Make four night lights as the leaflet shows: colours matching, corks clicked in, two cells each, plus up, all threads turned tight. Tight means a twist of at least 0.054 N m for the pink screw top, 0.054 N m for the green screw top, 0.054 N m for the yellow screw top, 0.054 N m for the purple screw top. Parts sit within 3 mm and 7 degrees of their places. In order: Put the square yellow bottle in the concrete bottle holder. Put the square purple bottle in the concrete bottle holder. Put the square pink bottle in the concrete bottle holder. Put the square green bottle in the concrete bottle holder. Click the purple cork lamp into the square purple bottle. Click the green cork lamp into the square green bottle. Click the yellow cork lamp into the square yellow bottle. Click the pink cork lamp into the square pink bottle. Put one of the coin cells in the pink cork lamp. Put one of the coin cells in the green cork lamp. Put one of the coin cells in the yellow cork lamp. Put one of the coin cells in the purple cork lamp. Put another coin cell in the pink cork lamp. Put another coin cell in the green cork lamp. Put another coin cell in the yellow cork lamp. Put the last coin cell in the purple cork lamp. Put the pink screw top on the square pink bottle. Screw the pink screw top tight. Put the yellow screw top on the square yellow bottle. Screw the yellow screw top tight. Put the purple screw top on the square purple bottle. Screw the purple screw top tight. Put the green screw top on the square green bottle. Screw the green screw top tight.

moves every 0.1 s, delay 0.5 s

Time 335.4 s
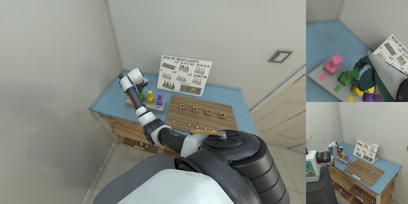C549 R479633395499600500525500597026t515526624i524567626m507566625r490543556l478542550e505614301 E468549

R500497498500529500500t500502500i500499500m500499500
R500497498500520500500t500498500i500502500m500502500
R500497498500510500500t500497500i500504500m500504500
R500497498500501500500t501495500i500507500m500506500r500499501l500499501
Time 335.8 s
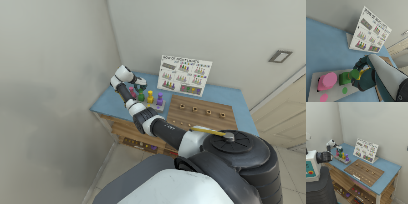C549 R478633395500600501583500555026t515526624i524567626m507566625r490543556l478542550e495600308 E468549

R500498498500492500500t501495500i500505499r500500503l501497503
R500499498500482500500t501497500r500499504l500499504
R500499498500472500500t500499500r500498507l501499506
R500499497500464500500r500499504l501499505
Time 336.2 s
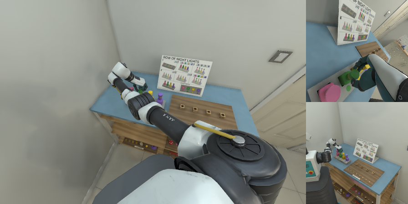C550 R478633395500600500597500522030t514524624i524569626m507568625r490543556l478542550e490585316 E468549

R500498498501459500500t500501500r500501503l500500503
R500498498501451500500r500500502l500500502
R501498498500444500500r500500502l500500502
R501499498500440500500
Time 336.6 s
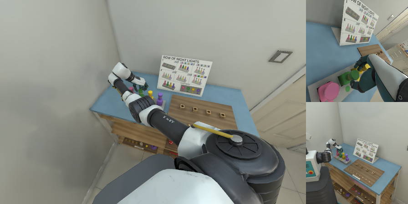C549 R478633395500600500593500536039t515519624i524574625m507573625r490542559l478540554e491588315 E468549

R501498499501440500500r500499501
R500498499501439500500r500499501
R500498499501438500500
R499498499500438500500
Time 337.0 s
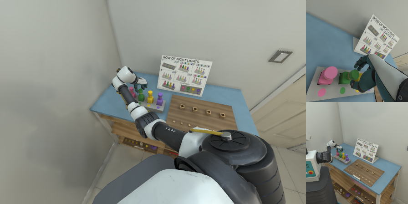C549 R478633395500600500557500582039t515520624i524574625m507573625r490541564l478540558e497605305 E468549

R499498499500439500500
R500497499499439501500
R500497499499439501500
R500497499499442501500
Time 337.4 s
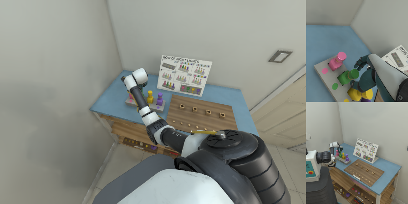C549 R479633395500600500479500598039t515520624i524574625m507573625r490540566l478539560e509615302 E468549

R499497499499446501500t500504500i500496500m500496500
R500497499499459501500t500505500i500491500m500495500
R500497498500472501500i500496500m500495500
R501498497500486500500t500504500i500496500m500495500
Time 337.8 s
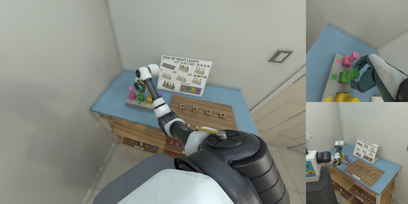C549 R478633395501600500414501551039t515520624i524574625m507573625r490540566l478539560e522613311 E468549

Rt500502500i499499500m500499500
Rt500509498i499495499m500496498r500500498l501500499
R500498499500500500500t501517495i499492498m499493497r500500497l501500497
Rt501519495i499491498m499492497
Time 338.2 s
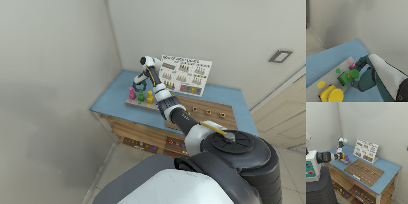C550 R478633395500600500401500489031t515524624i524569625m507569625r490540566l478539560e522598324 E468549

Rt501519495i499490498m500491497r500500497l501500497
Rt501515496m500492498r500500497
R499497498500504500500t501516496l500500498
R500498498500510500500m500491497r500500497l500500498
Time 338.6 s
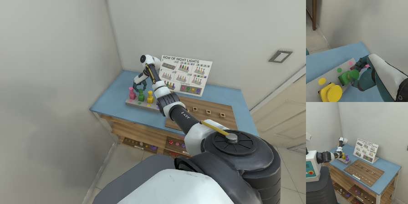C550 R478633394500600500402500481028t515525624i524568625m507568625r490540565l479539559e520594326 E468549

R500498498500523500500t502515496m500492497l500500498
R501499498500538499500
R500499497500549500500t502514497i498493498m500493498r500501498l500501498
R499500497500553500500t502515496i498492498
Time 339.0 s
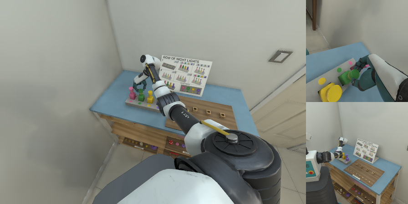C550 R478633394500600500402500481026t515527624i524567625m506567625r490540561l479539556e520594326 E468549

R499500498500555500500t503517495i498491497m500492497
R499500498500556500500t503519495m499491497r499501499l500501499
R499500498500555499500t503518495
R499501498500555499500t502519495i499490498r500501499l500501499
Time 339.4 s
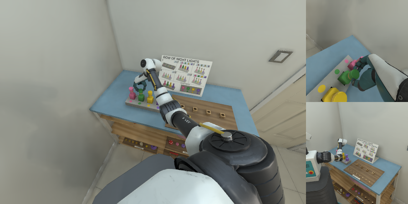C550 R478633394500600500402500518026t514526624i524567625m506567625r490540559l479540553e524602321 E468549

R499501499500555499500t502520494i499489497r500501499
R499501498500555499500
R499501498500554499500
R499501499499554499500t503518495r500501500
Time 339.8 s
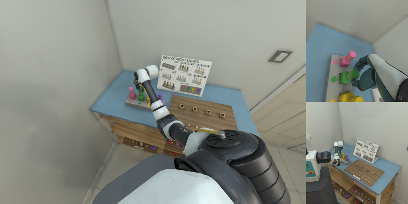C549 R478633395499600500439500579026t515526624i524567625m506567625r490541557l478541552e521614309 E468549

R499501499499554499500
R499502499499555498500t505518495i498491498
R499501498499544498500
R500501498499525499500
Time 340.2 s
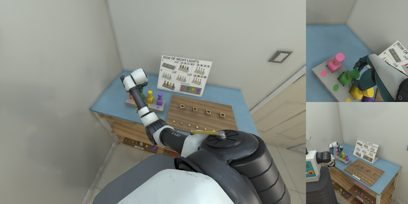C549 R479633395499600500509500600025t514527624i525567625m506567625r490542556l478542551e507615302 E468549

Rt507517495
hold
R501501497499500499500
hold
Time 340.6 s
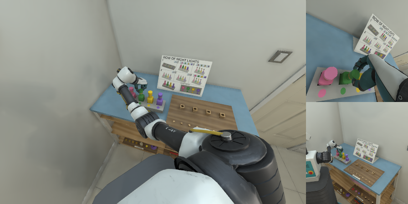C549 R478633395499600501572500570025t512527624i525566625m506567625r490543556l478542551e497605306 E468549

hold
hold
R500501498499514500500
R499501498499527500500
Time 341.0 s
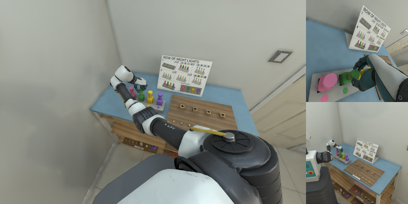C549 R478633395499600501581500559025t514526624i525566625m506566625r490543556l478542551e494600309 E468549

R499501499499531500500
R500501498499525500500t506519495i497490497
R501501498499517500500
hold
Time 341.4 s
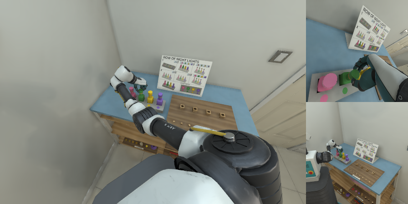C549 R479633395500600501581500559025t514526624i525566625m506566625r490543556l478542551e494600309 E468549

hold
hold
R500499497499495499500
R500497497499491499500t505515496i499493498m500494498
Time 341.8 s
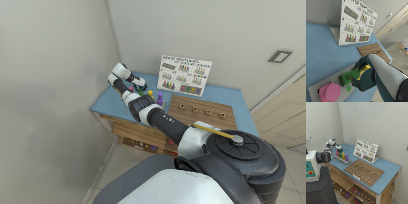C549 R478633395500600501597500526025t514526624i524566625m505566625r490543556l478542551e491587316 E468549

R500497497499492500500t501505499i500497499m500498499
R501497498499495500500t499499500i500501500m500501500
Rt498497500i500503500m500503500
Rt499495500i499505500m500505500
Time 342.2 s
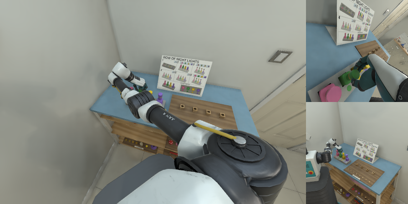C549 R478633395500600501598500522025t514526624i523566625m505566625r490543556l478542551e490583317 E468549

Rt500494500i500507500m500508500r500499502l500498504
Ri500505500m501506500r500498506l500499503
Rt500498500i500502500r500499504l501498506
Rl501499504
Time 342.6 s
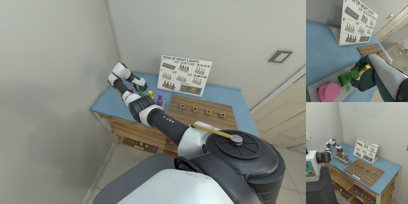C549 R478633395500600500595500530027t516525624i524568625m505567625r490543556l478542551e491588315 E468549

Rr500500502l500500503
Rl500500502
Rr500500502
Rr500500502
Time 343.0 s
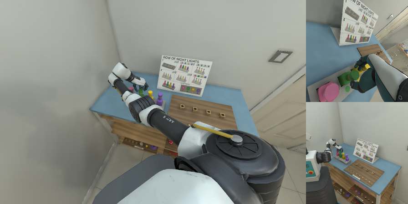C549 R479633395500600500595500531041t515518624i524575625m506575625r490541560l478540554e491588315 E468549

R500499498r500500502l501500501
Rr500500502
hold
Rr500499501
hold
R499495498t500493500i500507500m500507500r500499501
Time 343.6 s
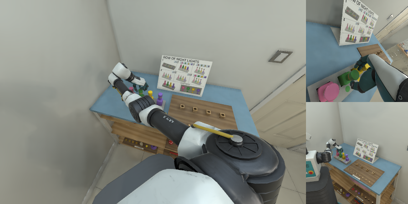C549 R478633395500600500595500531042t515518624i523575625m506575625r490541564l478539559e491588315 E468549

R500490498
R499482495500498500500
R498474490500495500500
R494471482500491500500
R492472475500487500500
R491476469500484500500
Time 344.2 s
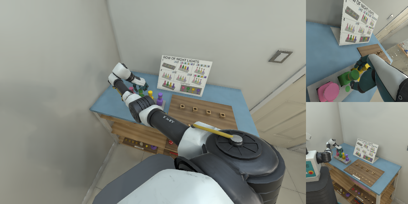C549 R478633394500600500595500531044t515517624i523576625m506576625r490540566l479539559e491588315 E468549

R492478468500484500500
R493481472500488499500
R495485480500492499500
R496491487500495500500
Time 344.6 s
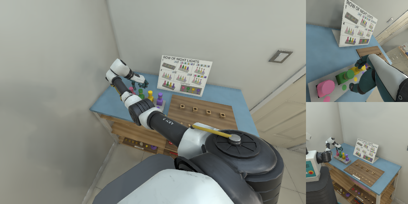C550 R478625392500600500593500537055t515512624i523581625m506582625r490540566l479539559e490592312 E468549

R499495494500498500500
hold
hold
R499499499
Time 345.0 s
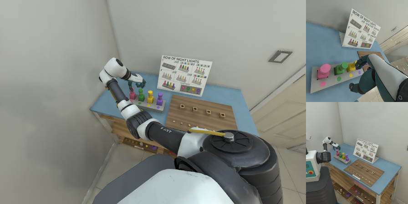C549 R475616381500600500584500555055t515511624i523581625m506582625r490540566l479539559e488600302 E468549

hold
hold
hold
hold
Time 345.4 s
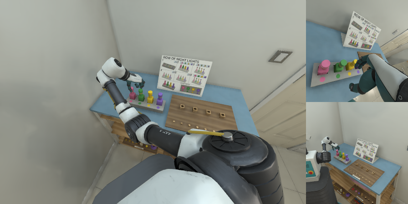C549 R474614378500600500581500558055t515511624i523581625m506582625r490540566l479539559e487601300 E468549

hold
R500498498
hold
hold
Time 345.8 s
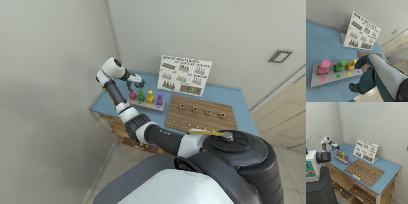C549 R474614378500600500581500558055t515511624i523581625m506582625r490540566l479539559e487601300 E468549

hold
hold
hold
hold
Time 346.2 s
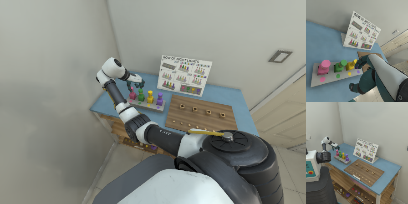C549 R474614378500600500581500558055t515511624i523581625m506582625r490540566l479539559e487601300 E468549

hold
hold
hold
hold
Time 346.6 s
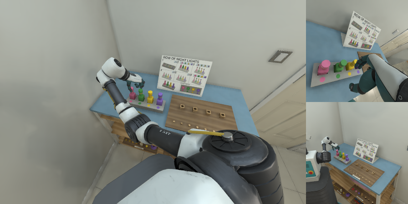C549 R474614378500600500581500558055t515511624i523581625m506582625r490540566l479539559e487601300 E468549

done
